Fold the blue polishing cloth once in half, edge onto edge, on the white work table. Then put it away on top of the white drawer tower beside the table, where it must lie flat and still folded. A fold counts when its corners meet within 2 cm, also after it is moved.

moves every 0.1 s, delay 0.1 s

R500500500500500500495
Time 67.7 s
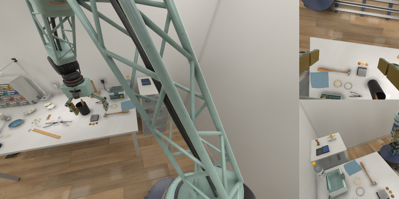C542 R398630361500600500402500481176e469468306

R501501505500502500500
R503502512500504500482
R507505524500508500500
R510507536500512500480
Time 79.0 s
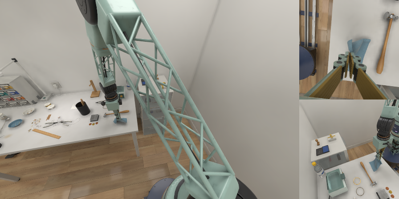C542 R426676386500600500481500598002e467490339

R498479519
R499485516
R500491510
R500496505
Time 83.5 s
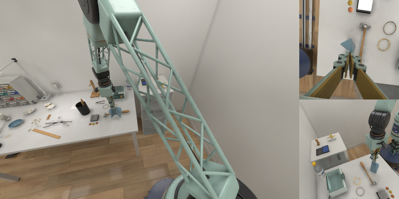C542 R413662403500600500481500598002e467492341

hold
hold
R498500500501500497500
R497499500501500495500
R495498501502500491500
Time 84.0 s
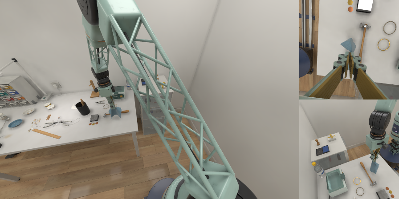C542 R413661403503600500481500598002e465493341

R494497502503500488500
R492497501503500486500
R493497501503499486500
R495498501503499489500
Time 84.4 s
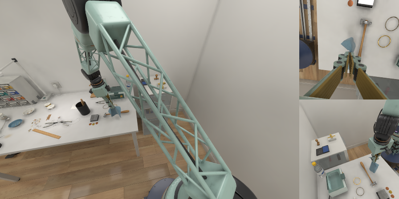C542 R410660404520598503481501598002e455499339

R496498501503500492500
hold
hold
hold
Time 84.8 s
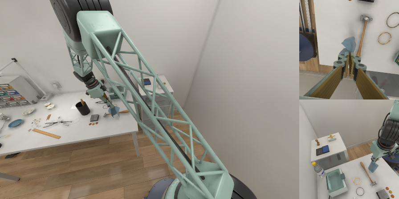C542 R409660404527596506481500598002e451502338

hold
hold
hold
hold
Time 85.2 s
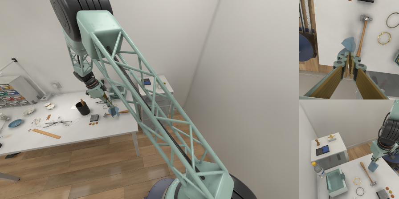C542 R409660404527596506481499598002e451501338

hold
hold
hold
hold
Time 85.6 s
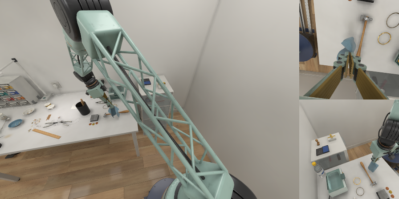C542 R409660404527596506481499598002e451501338

R502504500
R506508499499500500500
R512510498
R517509497
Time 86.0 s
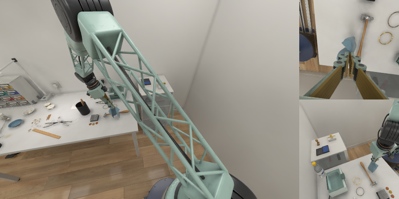C542 R412662404527596505481500598002e452502339

R520509496
R520508496
R516506497
R512504498
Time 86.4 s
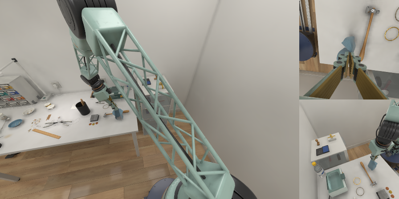C542 R420666402526596505481500598002e455499340

R506502499
hold
hold
hold
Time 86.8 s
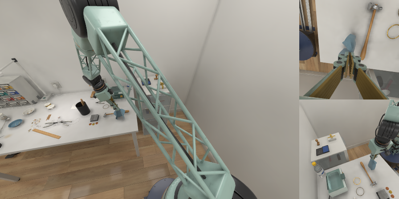C542 R421666402527596505481500598002e456499340

hold
hold
hold
hold
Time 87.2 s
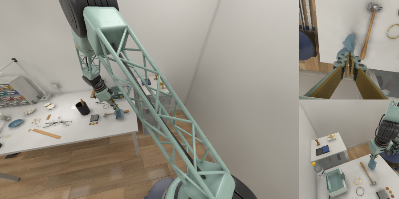C542 R421666402527596505481500598002e456499340

hold
hold
hold
hold
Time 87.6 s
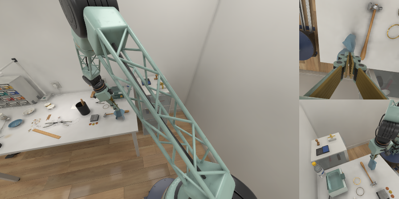C542 R421666402527596505481500598002e456499340

hold
hold
R500502505498501501500
R499505511496501503500
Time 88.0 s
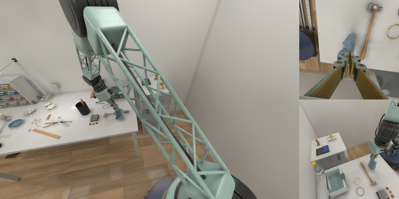C542 R421666403527596504481501598002e456500341

R498509518494501505500
R498511524492501507500
R498514526491501508500
R498517526490502507500
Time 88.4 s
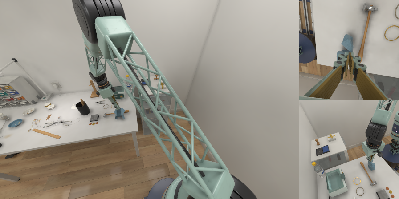C542 R420671411519598493482511598002e459508351

R498519525491502506500
R498521525491501506500
R498521524491501505500
R498521524492501505500
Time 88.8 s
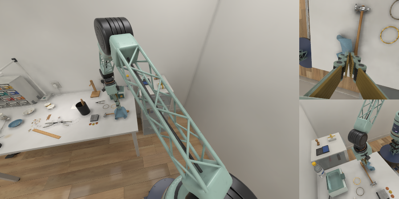C542 R419679422512597478483524596002e462523366

R498521523492501504500
R499520521493501504500
R499516516495501503500
R499510511497501502500
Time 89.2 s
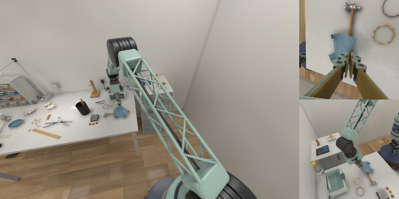C542 R419687431508594467483534592002e464540376

R499505506
hold
hold
hold
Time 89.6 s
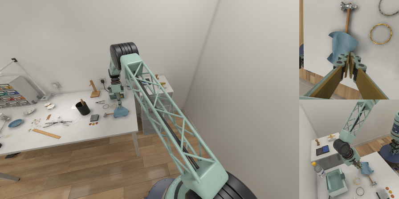C542 R418688432507594466483534592002e464543378

hold
R500498505
R499496510
R498494518
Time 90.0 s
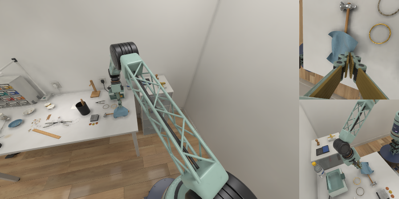C542 R418687435507594466483534592002e465544379

R497492523500500501500
R497488525
R498483523
R499478519
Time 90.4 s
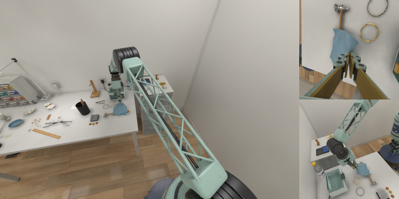C542 R417682444506594466483534592002e466550382

R499474514
R499471507502500500500
R500471501503500500500
R502471494504499500500
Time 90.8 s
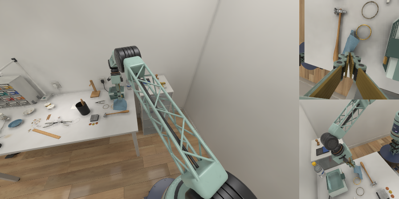C542 R417671448506595468483532593002e467545381

R502474492504499501500
R501480492503500500500
R501486495
R501494497500500500500
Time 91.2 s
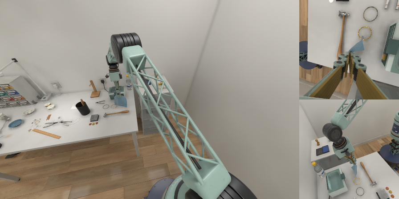C542 R417662445505596473482527595002e469532375

hold
hold
hold
hold
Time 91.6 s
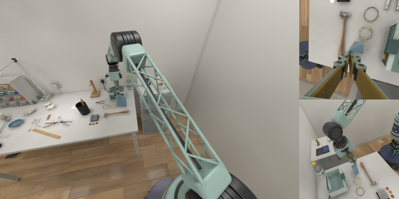C542 R417661445505596473482527595002e469531375

hold
hold
hold
hold
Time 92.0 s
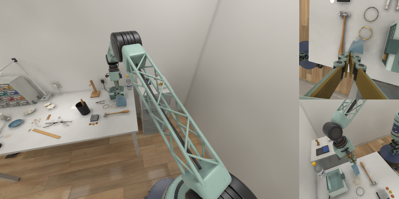C542 R417661445505596473482527595002e469531375

hold
hold
hold
hold
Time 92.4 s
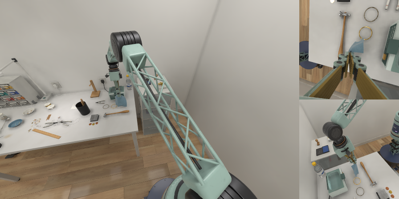C542 R417661445505596473482527595002e469531375

hold
hold
hold
hold
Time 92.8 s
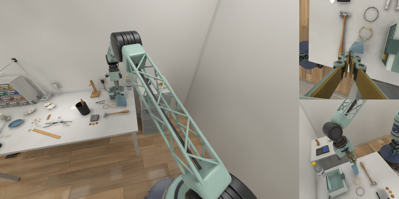C542 R417661445505596473482527595002e469531375

hold
hold
hold
R501502494501500500500
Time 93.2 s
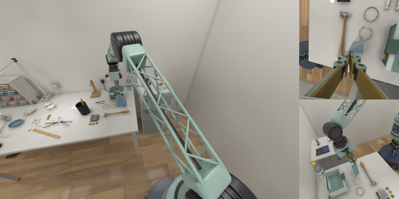C542 R417661445505596473482527595002e469531375

R502504486502500500500
R504506475504500500500
R506508468505500500500
R507509462505500501500
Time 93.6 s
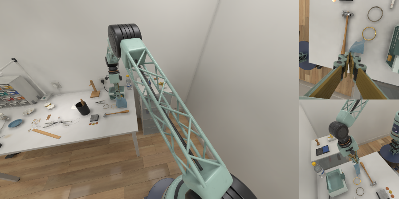C542 R419664435504597478482522596002e469520369

R507509461505500501500
R508509461506500501500
R508509461506500500500
R507510461505500500500
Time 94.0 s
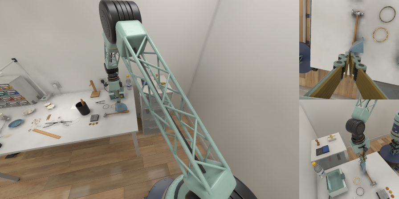C542 R422669419502599488482512598002e470505357

R506511463505500500500
R507511465504499500500
R507512466503499500500
R507514467503500500500
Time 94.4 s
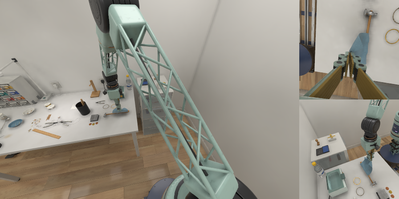C542 R425674403501600496481504598002e469497349

R506514467502501501500
R505514469502500500500
R506515472
R505516473500500500500
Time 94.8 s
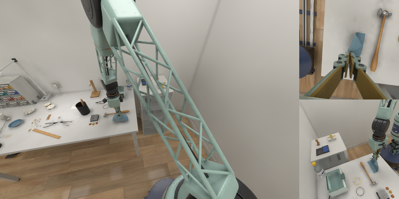C542 R428680390501600500481500598002e466494344

R505516474
R504513478
R503509485500500500500
R502505492
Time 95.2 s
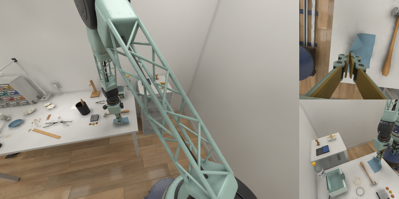C542 R430686380500600500481500598002e463495342

hold
R500500500
hold
hold
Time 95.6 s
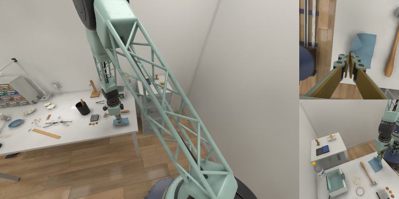C542 R430686380500600500481500598002e463495342

hold
R498499504
R496499510
R493498517
R491497522500499500500
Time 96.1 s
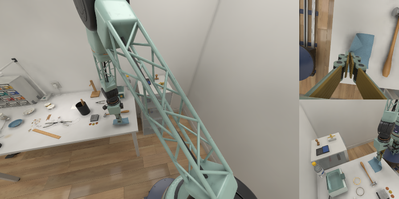C542 R428686384500600500481500598002e463496343

R490497526
R490498528
R491501528501499501500
R493503528
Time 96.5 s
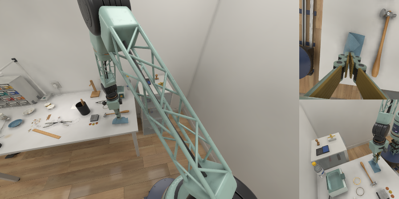C542 R424685395501600499480501598002e463500348

R494507527
R495507524
R497508517
R498507511
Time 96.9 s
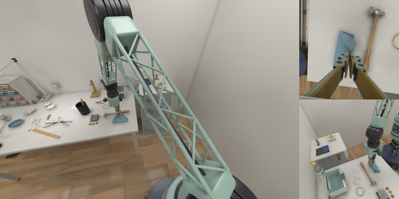C542 R422688405500600499480501598002e463506353

R499504505
hold
hold
hold
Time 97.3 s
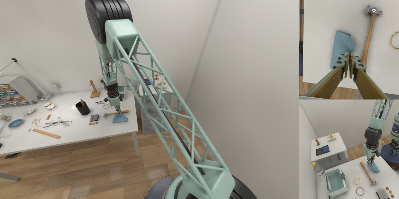C542 R422689406500600500480500598002e463507354

R500504498
R501509496
R502511493
R502510491500501500500
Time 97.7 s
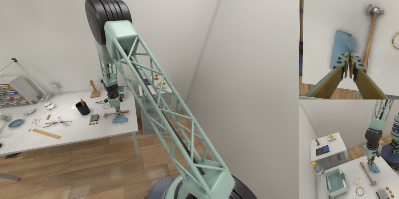C542 R422692405500600500480500598002e462508354

R502508489
R503508488
R502508489
R502508491
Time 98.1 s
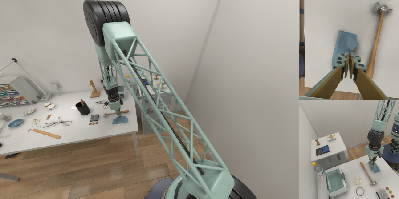C542 R423696400500600500480500598002e460509354

R501509494
R500508497500500500512
hold
R500500500500500500520
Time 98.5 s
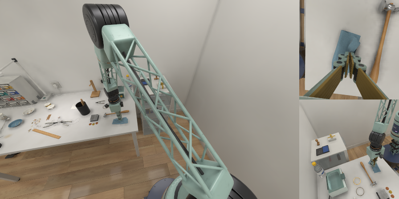C542 R423699398500600500480500598002e459511354

hold
R500498500500500500515
R500497500
R500497500
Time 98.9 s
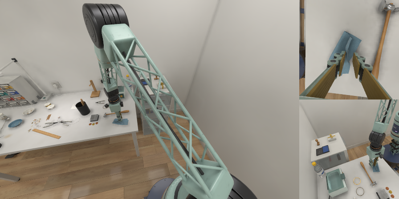C542 R423698398500600500480500598026e460510354

R500498500
hold
hold
hold
